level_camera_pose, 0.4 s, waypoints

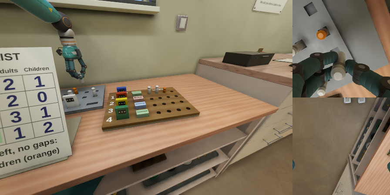R 284 -234 -82, 0 100 0, -70 0 72, 126, tips 0 -75 146, 12 74 147, -12 74 147. L -363 169 524, 0 100 0, 22 0 98, 7, tips 0 12 145, 12 -12 146, -12 -11 146. Base. Head 46 30. Camera 1060, 0 51 86, 100 0 0
R571442230500600500430500572126t500500500i500500500m500500500 L409542381500600500522500598007t500500500i500500500m500500500 B500500500 E500500

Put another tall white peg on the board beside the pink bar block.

L447542387501600500525500597000t500491497i500507498m500507497
